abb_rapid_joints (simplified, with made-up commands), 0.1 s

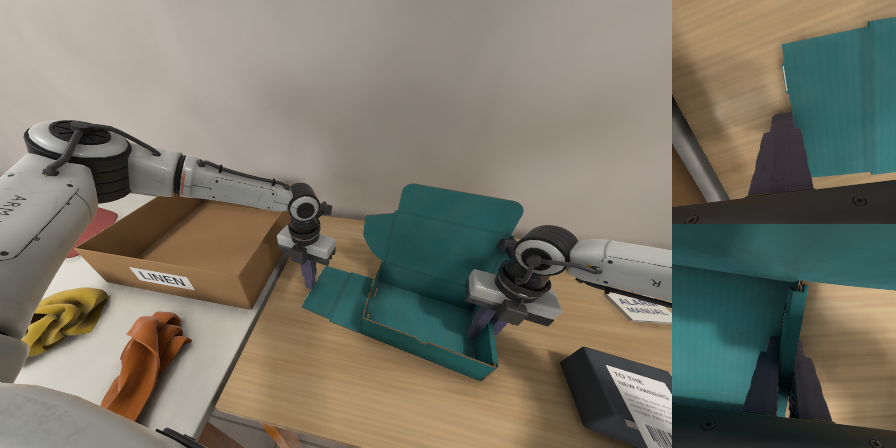R joints 98 34 -116 93 -84 69 -122, 488 -176 17, 0 0 -100, -3 -100 0, 10. L joints 103 40 -123 95 98 -65 48, 485 232 13, 0 1 -100, -4 -100 -1, 0. Torso joints 309. Base. Camera 151 31 511, 74 28 -61, 36 -93 0
T_ROB_R: MoveAbsJ [98.2,33.7,-115.8,92.7,-83.8,68.6,-122.0], v10, fine, tool0;
T_ROB_R: g_MoveTo 9.5;
T_ROB_L: MoveAbsJ [102.6,39.9,-123.1,94.9,98.0,-64.9,48.3], v10, fine, tool0;
T_ROB_L: g_MoveTo 0.0;
Set_torso [308.9];
Set_base [0.0,0.0,0.0];

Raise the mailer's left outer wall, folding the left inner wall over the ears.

T_ROB_R: MoveAbsJ [98.1,33.7,-115.8,92.7,-83.8,68.4,-122.0], v10, fine, tool0;
T_ROB_R: g_MoveTo 8.8;
T_ROB_L: MoveAbsJ [103.0,39.9,-122.8,95.2,98.2,-65.1,48.5], v20, fine, tool0;
Set_base [0.2,-0.1,0.0];
